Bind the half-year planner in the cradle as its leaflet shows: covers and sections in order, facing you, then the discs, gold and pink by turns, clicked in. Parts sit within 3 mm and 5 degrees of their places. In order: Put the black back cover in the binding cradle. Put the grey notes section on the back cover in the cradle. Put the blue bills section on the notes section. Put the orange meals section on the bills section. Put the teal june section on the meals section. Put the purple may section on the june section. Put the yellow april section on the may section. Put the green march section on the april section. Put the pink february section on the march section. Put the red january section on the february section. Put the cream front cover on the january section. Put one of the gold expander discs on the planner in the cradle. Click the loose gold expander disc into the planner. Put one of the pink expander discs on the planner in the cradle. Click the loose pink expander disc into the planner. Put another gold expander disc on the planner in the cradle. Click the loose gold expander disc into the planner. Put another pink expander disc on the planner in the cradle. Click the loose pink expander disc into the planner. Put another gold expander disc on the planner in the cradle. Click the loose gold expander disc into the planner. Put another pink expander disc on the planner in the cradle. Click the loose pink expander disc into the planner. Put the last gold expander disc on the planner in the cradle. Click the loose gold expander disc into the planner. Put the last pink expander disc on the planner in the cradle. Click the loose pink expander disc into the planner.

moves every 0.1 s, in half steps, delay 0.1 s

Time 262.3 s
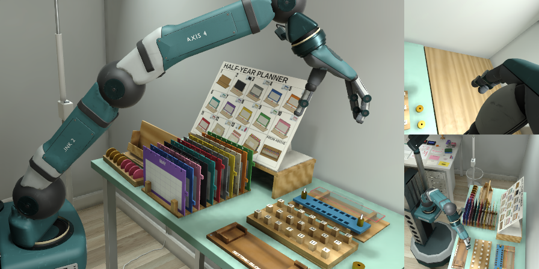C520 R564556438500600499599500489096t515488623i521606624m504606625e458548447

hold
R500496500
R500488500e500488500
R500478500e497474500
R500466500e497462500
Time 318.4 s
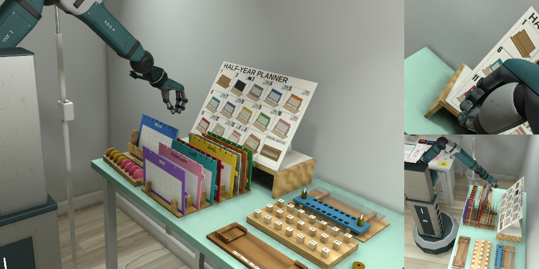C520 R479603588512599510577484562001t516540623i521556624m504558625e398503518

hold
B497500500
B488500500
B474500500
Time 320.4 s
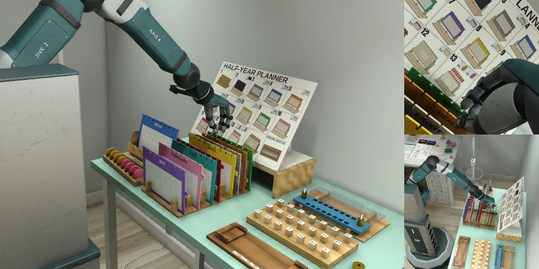C520 R516603544513599510577484562008t515535624i521559625m504558625e434503473

R511514509
R521530516
R521542516
R515542513500500500500
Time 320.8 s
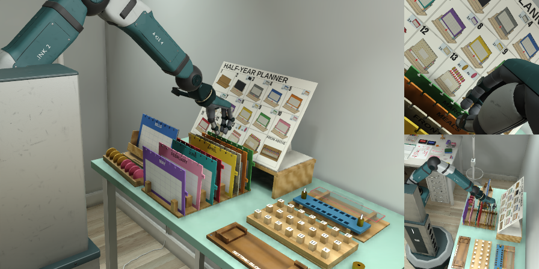C520 R518606545513599510577484562008t515535624i521559625m504558625e437506475

R508536507
R503528503
R500520500
R500514500
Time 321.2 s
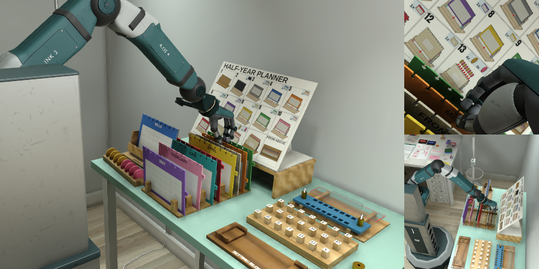C520 R521614547512599510577484562008t515535624i521559625m504558625e441511478

R500510500
hold
R500502500
Rt500505500i500496500m500495500
hold
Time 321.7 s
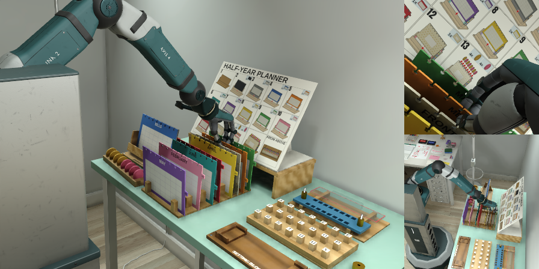C520 R521616547513599510577484562008t515535624i521559625m504558625e441512479

Rt500505500i500496500m500495500
Ri500496500m500498500
Rt500499500i500496501m500500499
Rt500503499i500499500m500498499
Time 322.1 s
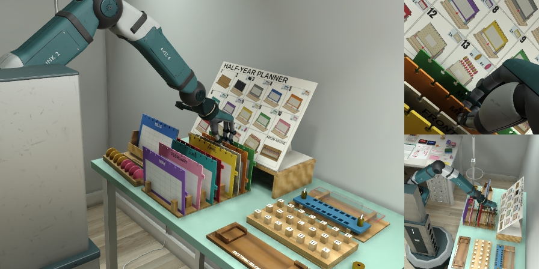C520 R521616547513599510577484562000t515539625i521555625m504554626e441512479

Rt502514495i499494496m500495497
Rt503525489i499486492m500491496
R500498500t504532484i499482489m501489494
R500486500t504530486m501489495
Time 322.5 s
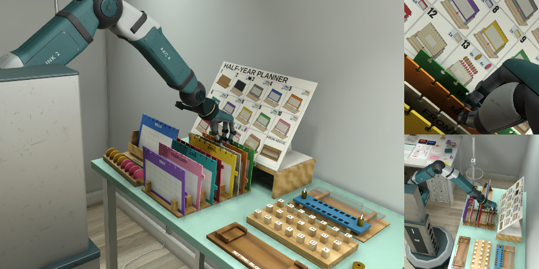C520 R521616547512599510577484562000t515541624i521553625m504553625e441512479

R500472500499500502500t504528486
R500448500493500508500
R503424503489500512500m501488494
R502404501491500511500
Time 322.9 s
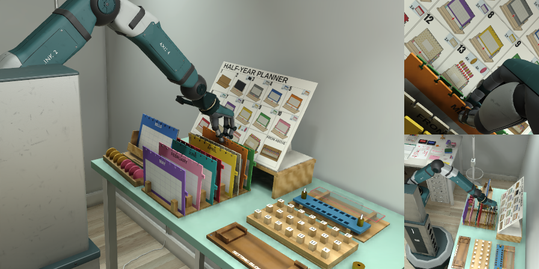C520 R521610547510599508577487562000t515542624i519553625m504554626e440510478

R500394500
R500396500
R498404499
R491414492
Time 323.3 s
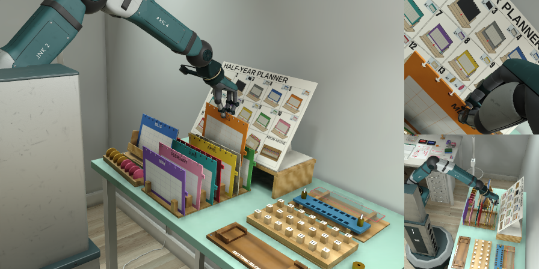C520 R521589547506600504578493563000t515542624i519554625m504553625e434503473

R479424482
R459450464
R440480447500502500500
R430496441
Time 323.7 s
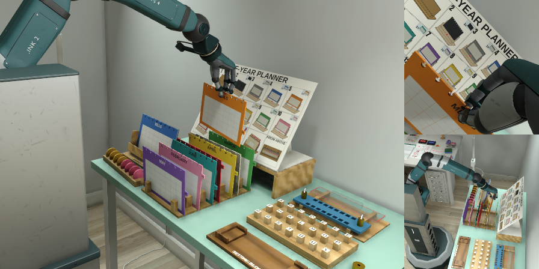C520 R516574543506600504578493563000t515542624i519554625m504553625e427496467

R431498442t503527486
R442500451
R456502462
R476502479
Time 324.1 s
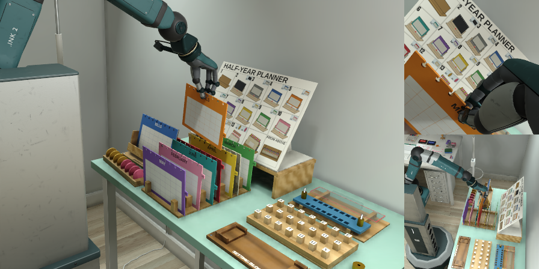C520 R502573531506600505578492562000t515542624i519554625m504553625e415488458

R491500492
hold
hold
hold
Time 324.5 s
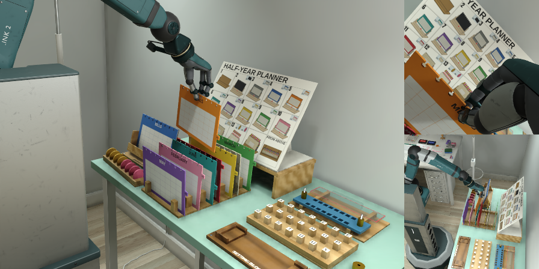C520 R499573528506600504578493562000t515542624i519554625m504553625e412487455

Rt502527487i500480490 B507500500
B520500500
B534500500
B546500500
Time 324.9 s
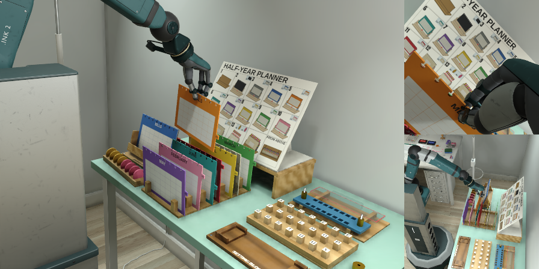C520 R497573530505600505578493562000t515542624i521553625m504553625e410487458

B554500500
B560500500
R499500502 B561500500
B560500500
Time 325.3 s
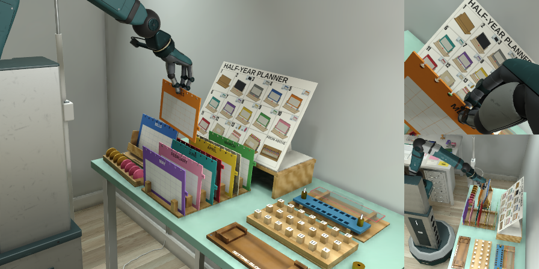C520 R482573548506600504578493562000t515542624i521553625m504553625e396487475

B554500500
B545500500
B533500500
B520500500
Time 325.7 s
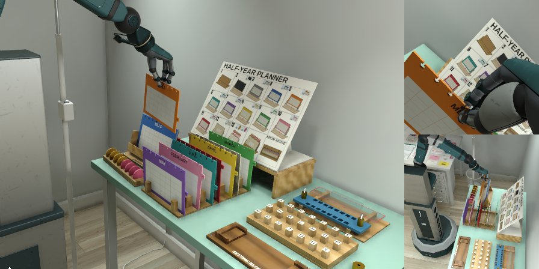C520 R467573567506600504578493562000t515542624i521553625m504553625e381487493

hold
hold
hold
hold
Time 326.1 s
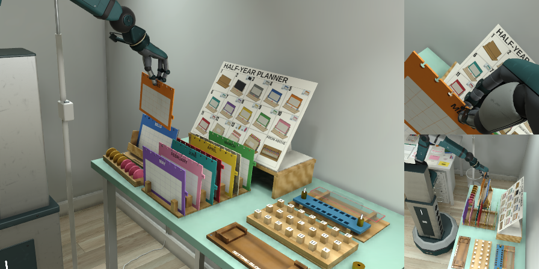C520 R464573570506600504578493562000t515542624i521553625m504553625e377487497

R497500503500500500500
hold
hold
R495522509500496497500
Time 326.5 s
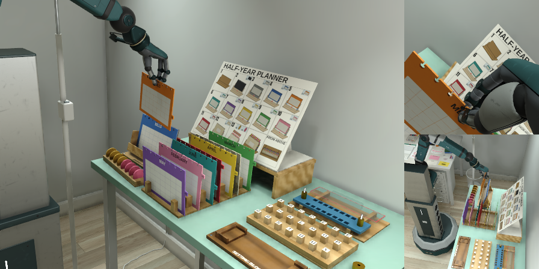C520 R464573570506600504578493562000t515542624i521553625m504553625e378487497

R490548520502492494500
R488572529502490491500
R485588532504488490500
R482596524504492493500
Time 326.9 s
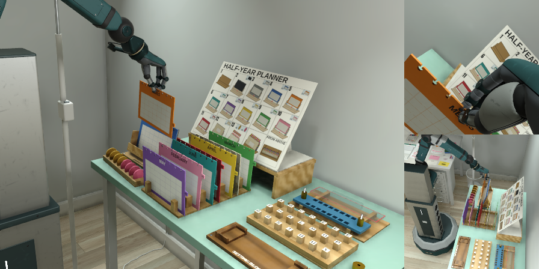C520 R463582574509599505575490566000t514542624i521553625m504553625e380489500

R482594514504494495500
R486574504
R490550499
R494524500
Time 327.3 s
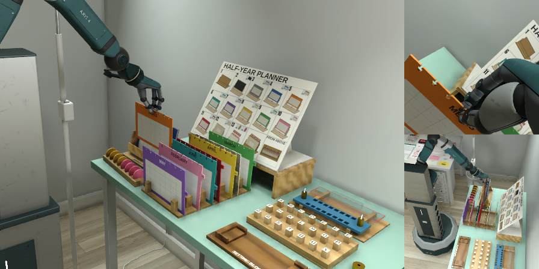C520 R460601577513599508571485569000t514542624i521553625m504553625e387493507

hold
hold
hold
R496506499
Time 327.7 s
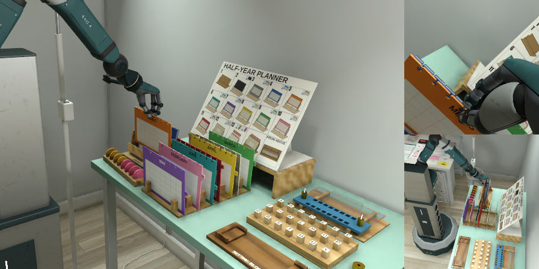C520 R459605577513599508571485569000t514542624i521553625m504553625e388494509

R490514499
R490518499
R494518500
R502520504
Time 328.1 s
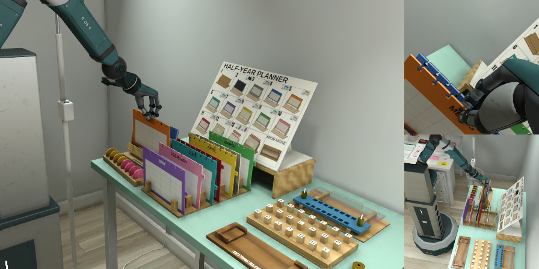C520 R458607577513599508571485569000t514542624i521553625m504553625e389495510

R508518509
R512514513
R514508512
R508504507
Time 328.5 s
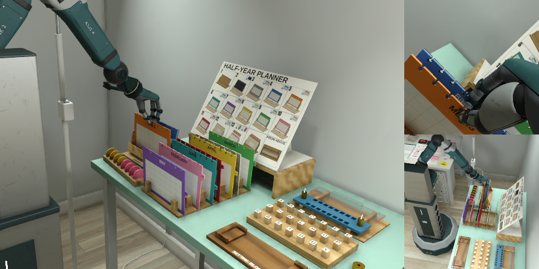C520 R459611579512599508571485569000t514542624i521553625m504553625e391497512

hold
hold
Rt502521491i499485493m501492495
R500500500t501507498i499495498m500497499
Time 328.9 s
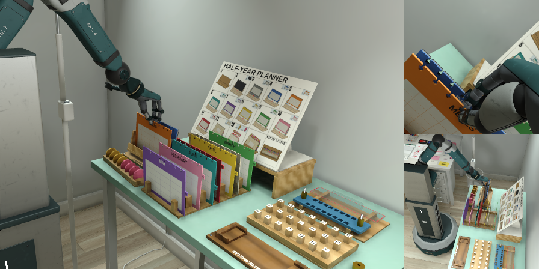C520 R460611580513599508571485569000t514542624i521553625m504552625e392498513

R498498499t500499500i499501500m500501500
Rt499497500i498504500m500503500
R500498500t499495500i500505500m500505500
R502496501t500493500i500507500m500508500
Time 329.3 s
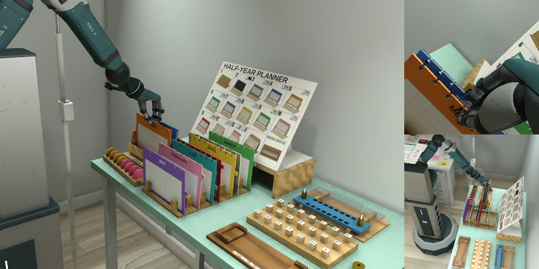C520 R460611579513599508571485569001t515539624i522556625m504555625e392497513

R503488503i499505500m500506500
R505478504t501497500i499502500m500503500
R505468504
R504464498t501502501i500497501m500497500
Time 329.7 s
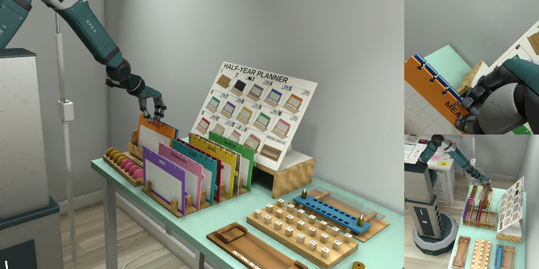C520 R461608580513599508571485569013t515533624i521561625m504561625e391497512

R489468467503506500500t501506499i500498500m500498499
R477478435506510500500t500502500i500498500m500498500
R474492424507512498500
R480506435504510498500
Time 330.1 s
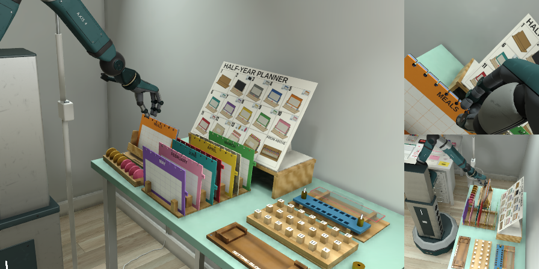C520 R458602571514598511574483565007t515537624i521559625m504559625e386492506

R490510462503506500500
Rt500499500
hold
R501500498
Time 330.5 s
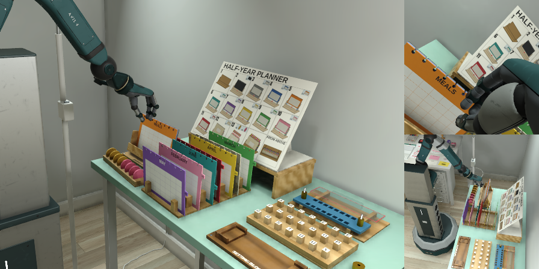C520 R456603565515598512577481562008t515535624i521559625m504559626e383490502

hold
R501500498500500500500
B497500500
R500500500 B487500500
B473500500
B460500500
